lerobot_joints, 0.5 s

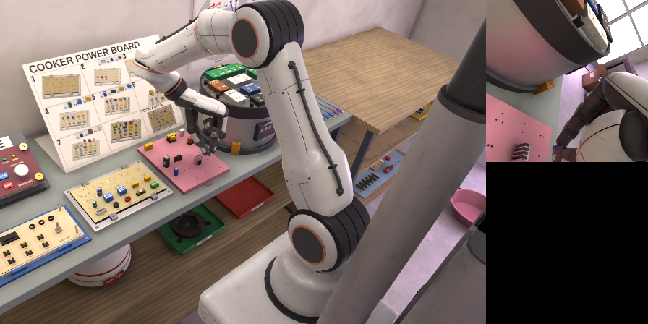R joints 2 35 93 -65 104 79, 530 -137 73, -36 6 -93, -30 -95 5, 0, tips 22 56 176, 24 76 178, 9 64 89, -14 60 80, -31 60 72. Torso joints 471. Base. Camera -111 488 780, 49 -60 -64, -69 -71 15
{"j1.pos": 1.9, "j2.pos": 34.7, "j3.pos": 92.7, "j4.pos": -65.1, "j5.pos": 103.6, "j6.pos": 79.2, "grip.pos": 0, "thumb_x.pos": 22.1, "thumb_y.pos": 55.6, "thumb_z.pos": 175.8, "index_x.pos": 24.2, "index_y.pos": 76.2, "index_z.pos": 177.5, "middle_x.pos": 8.8, "middle_y.pos": 63.5, "middle_z.pos": 89.5, "ring_x.pos": -14.2, "ring_y.pos": 60.2, "ring_z.pos": 79.7, "little_x.pos": -31.2, "little_y.pos": 59.7, "little_z.pos": 72.1, "t1.pos": 471.4, "forward.pos": 0.0, "left.pos": 0.0, "turn_left.pos": 0.0}

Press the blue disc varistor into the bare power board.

{"j1.pos": 2.6, "j2.pos": 48.2, "j3.pos": 69.8, "j4.pos": -60.0, "j5.pos": 134.7, "j6.pos": 86.4, "grip.pos": 0, "thumb_x.pos": 23.8, "thumb_y.pos": 69.5, "thumb_z.pos": 170.8, "index_x.pos": 26.1, "index_y.pos": 62.8, "index_z.pos": 172.2, "middle_x.pos": 8.8, "middle_y.pos": 63.5, "middle_z.pos": 89.2, "ring_x.pos": -15.1, "ring_y.pos": 61.6, "ring_z.pos": 79.0, "little_x.pos": -30.6, "little_y.pos": 59.7, "little_z.pos": 71.9, "t1.pos": 471.4, "forward.pos": 0.0, "left.pos": 0.0, "turn_left.pos": 0.0}
